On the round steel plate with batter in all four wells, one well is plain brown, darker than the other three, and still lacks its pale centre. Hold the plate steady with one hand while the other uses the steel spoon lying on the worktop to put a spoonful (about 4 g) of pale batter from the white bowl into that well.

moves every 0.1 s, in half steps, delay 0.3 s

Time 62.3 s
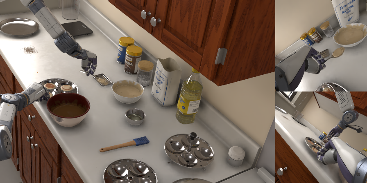C533 R422760615530577557536436568000t515538625i520551626m504551624r487549622l472549609e410724490 L469744652511599505430512430004t515463624i521444625m504444625r488449621l472447610e388657671

L443504515500518500500
L442506517500518500500
L442508517500518500500
L442510517500518500500
L443508515500518500500
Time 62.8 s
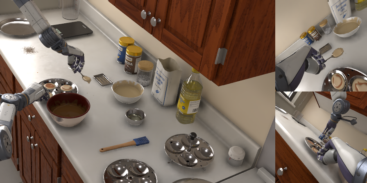C533 R422760615530577557536436568000t515538625i521551626m504551624r488549621l472549609e410724490 L455745656512599503419512442004t516463624i521444625m504444625r488449621l472447610e372651673

L445508514500518500500
L445510514500518500500
L444510516500518500500
L443510515500518500500e461480493
L443510513500518500500e457484491
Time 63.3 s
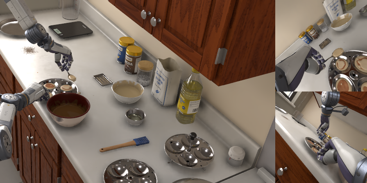C533 R422760615530577557536436568000t515538625i521551626m504551624r488549621l472549609e410724490 L440747660513599502411512456004t516463624i521444625m504444625r488449621l472447610e360644673

L447508511502518501500e464486490
L452506511504518502500
Rr500499499 L461504509510518503500
L474500507516516504500
L488494501522516505500
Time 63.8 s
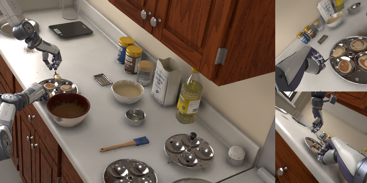C533 R422760615530577557536436568000t515538625i521551626m504551624r488549621l472549609e410724490 L426749663512599501405512471004t516463624i521444625m504444625r488449621l472447610e351639671

L499490497528516508500
L507488495532514508500
L511488492534514509500
L512490490535514507500
L512490490535514507500
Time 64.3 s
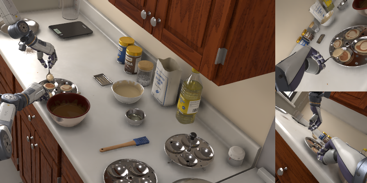C533 R422760615530577557536436568000t515538625i521551626m504551624r488549621l472549609e410724490 L421748664509598517401511487004t516463624i521444625m504444625r488449621l472447610e348636670

L510488489535514507500
L509488487535514507500
L508488484536514505500
Rt501514495m500498498r500499500 L507490481537514503500
L506490480536512501500
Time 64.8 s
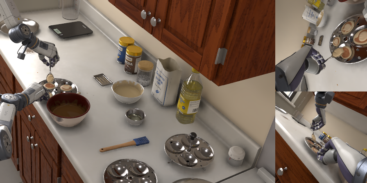C533 R422760615530577557536436568000t515538625i521551626m504551624r488549621l472549609e410724490 L424745663507589545400507502004t516463624i521444625m504444625r488449621l472447610e353637671

L507488479537512499500
L505490478537512499500
L504490475537514499500
L502492474537514499500
L502492474537512499500
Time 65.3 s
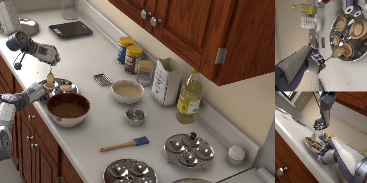C533 R422760615530577557536436568000t515538625i521551626m504550623r487549622l472549609e410724490 L426741659513568572401502516004t516463624i521444625m504444625r488449621l472447610e362646673

L502494474535512498500
L501496476532512499500t500492498m500502500
Rm501499500 L499498479530510500500
L499498484525508500500
L501500489516506499500
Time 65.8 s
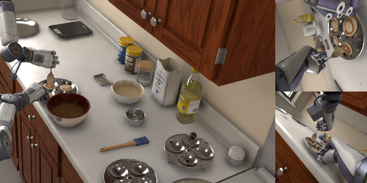C533 R422760615530577557536436568000t515538625i521551626m504551623r487549622l472549609e410724490 L427738653522545586403498526004t516463624i521444625m504444625r488449621l472447610e369655673

L501500494509504500500
L499500497504502500500
hold
hold
hold
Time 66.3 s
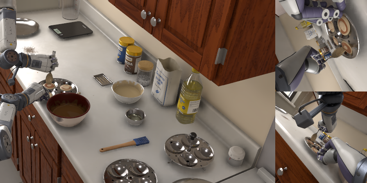C533 R422760615530577557536436568000t515538625i521551626m505551623r487549622l472549609e410724490 L427737650527531591405493531004t515463624i521444625m504444626r488450621l472447610e374662671

hold
hold
hold
Rr501498499
hold
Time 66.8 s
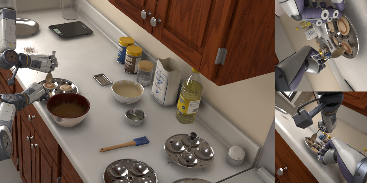C533 R422760615530577557536436568000t515538625i521551626m505551623r487550622l472549609e410724490 L427737650528530591405493531004t515463624i521444625m504444626r488450621l472447610e374662671

hold
hold
hold
hold
hold
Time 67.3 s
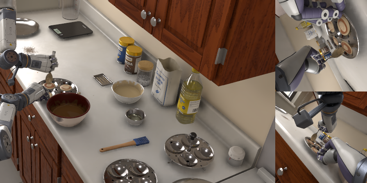C533 R422760615530577557536436568000t515538625i521551626m505551623r488549622l472549609e410724490 L427737650528530591405493531004t515463624i521444625m504444626r488450621l472447610e374662671

hold
hold
Lt500492498m500503498
hold
hold
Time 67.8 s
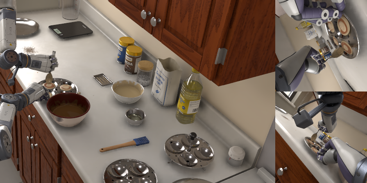C533 R422760615530577557536436568000t515538625i521551626m505551623r488549622l472549609e410724490 L427737650528530591405493531004t515463624i521444625m504444626r488450621l472447610e374662671

hold
Rt502514495m499500500r500498499
hold
hold
hold
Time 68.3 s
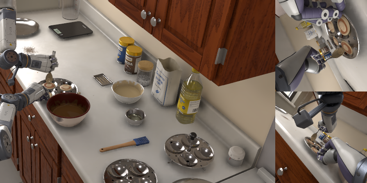C533 R422760615530577557536436568000t515538625i521551626m505551623r488549622l472549609e410724490 L427737650528530591405493531004t515463625i521444625m504444625r488450621l472447610e374662671

hold
hold
hold
hold
hold
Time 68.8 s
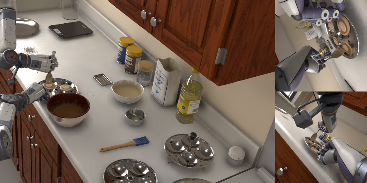C533 R422760615530577557536436568000t515538624i521551626m504551624r488550622l472549609e410724490 L427737650528530591405493531004t515463625i521444625m504444625r488450621l472447610e374662671

hold
hold
hold
hold
hold
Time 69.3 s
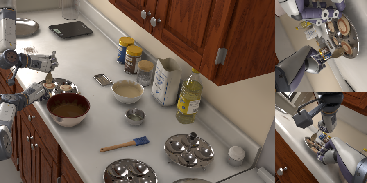C533 R422760615530577557536436568000t515538624i521551626m504551624r488550622l472549609e410724490 L427737650528530591405493531004t515463625i521444625m504444625r488450621l472447610e374662671

hold
hold
hold
hold
hold
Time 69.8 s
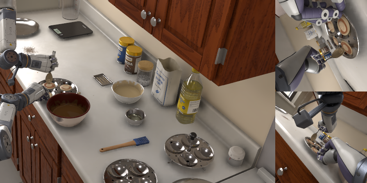C533 R422760615530577557536436568000t515538624i521551626m504551624r488549622l472549609e410724490 L427737650528530591405493531004t515463625i521444625m504444625r488450621l472447610e374662671

hold
hold
hold
hold
hold
